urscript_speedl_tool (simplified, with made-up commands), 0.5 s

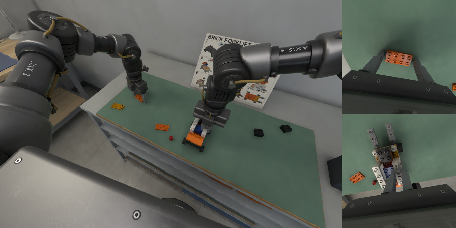R 140 470 299, 1 100 0, 88 -1 -47, 14. L -174 552 561, 0 100 0, 72 0 -69, 78. Base. Head 19 52. Camera 584, 0 78 62, 100 0 0

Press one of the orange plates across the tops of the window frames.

right: speedl(in_tool([-0.001, 0.000, -0.006, 0.01, 0.01, 0.00]), a=5)
right: rq_move(187)
left: speedl(in_tool([0.000, 0.001, 0.001, 0.00, 0.00, 0.00]), a=5)
left: rq_move(133)
set_base([0.000, 0.000, 0.000])
set_head([0.00, 0.00])
